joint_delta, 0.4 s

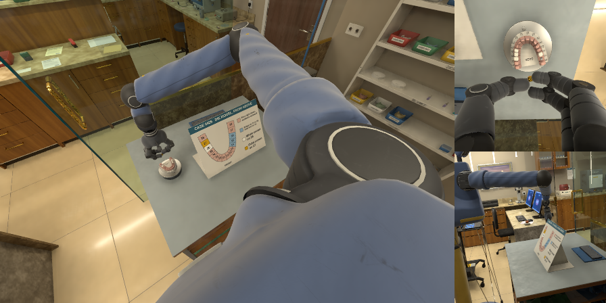R joints 87 39 -106 105 -72 -13 81, 741 -204 1001, 11 -2 -99, 28 96 1, 0, tips 0 -13 159, 15 12 160, -15 7 159. Torso joints 917. Base. Head -45 52. Camera 111 -59 1725, 43 -43 -79, -71 -71 0

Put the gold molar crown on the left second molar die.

R483478501507501482522500t500502499i500495497m500500500 B500500500
